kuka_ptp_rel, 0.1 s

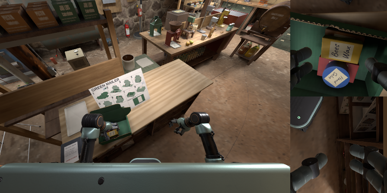R joints -14 14 117 33 -94 -25, 360 -205 923, 9 35 -93, 81 51 27, 30, tips 0 -24 146, 12 23 147, -12 23 147. L joints -18 3 129 6 -105 -59, 327 233 951, 9 -5 -99, -46 88 -9, 73, tips 0 46 145, 12 -44 146, -12 -45 147. Torso joints 865. Base. Head 0 53. Camera 125 -1 1619, 60 0 -80, 0 -100 0

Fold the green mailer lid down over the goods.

R: PTP_REL {A1 4.39, A2 0.27, A3 -2.62, A4 3.91, A5 -2.36, A6 3.36}
L: PTP_REL {A1 0.54, A2 3.12, A3 -0.19, A4 5.38, A5 -0.17, A6 5.50}
L: GRIP(74.3)
